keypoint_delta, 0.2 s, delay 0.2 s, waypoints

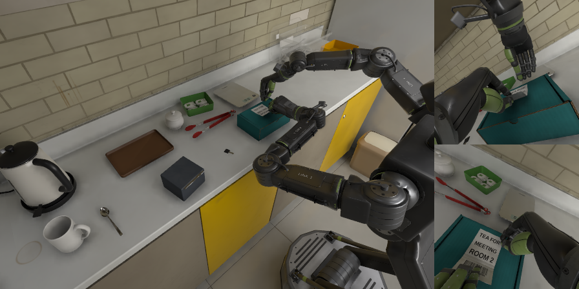R 209 635 966, -17 96 -24, -62 8 78, 0, tips 15 43 124, 21 53 126, 4 50 125, -12 51 122, -28 53 110. L 232 642 883, -40 74 53, 56 66 -50, 0, tips 15 -37 124, 17 -49 125, 6 -44 69, -10 -41 61, -21 -40 55. Base. Camera 747, -2 69 72, 100 3 0

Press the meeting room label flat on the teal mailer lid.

R488504491t500503498i499498499m500499500r500500500l500500500 L501499501500504496495498500t502488496i502510496m500500499r500501501l500500500 B500500500
